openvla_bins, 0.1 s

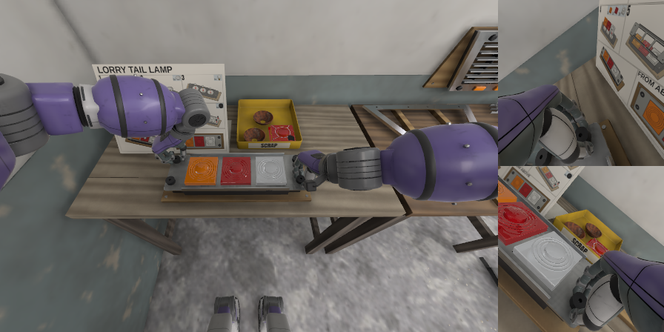R 157 39 533, 0 59 81, -21 -79 58, 19, tips 14 29 124, 24 64 125, 6 64 124, -10 40 64. L -238 -24 580, 0 58 81, 100 -8 5, 19, tips 16 -30 124, 23 -63 125, 5 -64 124, -10 -40 63. Base. Head 0 54. Camera 514, 0 -58 -81

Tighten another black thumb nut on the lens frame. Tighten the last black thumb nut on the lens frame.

128 128 128 129 156 165 11 128 130 128 128 127 128 128 127 128 128 128 127 128 129 128 128 154 163 9 128 128 128 128 128 128 128 128 128 128 128 128 128 128 128 128 128
